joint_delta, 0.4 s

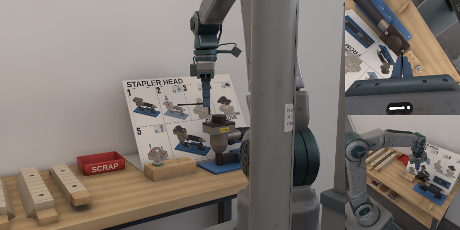R joints 18 9 1 105 0 67 -70, 474 -126 204, -1 0 -100, -81 59 1, 3. Torso joints 416. Camera -392 457 355, 87 -47 -18, -48 -88 -3

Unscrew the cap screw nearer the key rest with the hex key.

R469509442479507511974497
